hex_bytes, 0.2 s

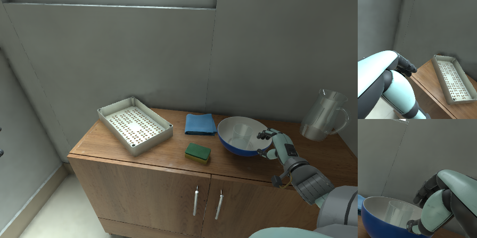R 293 462 478, -23 66 71, 13 -70 70, 34, tips 15 23 124, 21 71 125, 4 71 125, -13 72 122. L -369 261 275, 62 65 44, 69 -17 -70, 96, tips 15 12 123, 21 -106 124, 4 -106 125, -13 -107 122. Camera 591, 0 59 80, 100 -1 0

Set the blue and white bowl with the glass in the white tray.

7F97A27FA7E17D3660A6C800800800800800800800800800800800800800800800800800800000800800800800800800800800800800800800
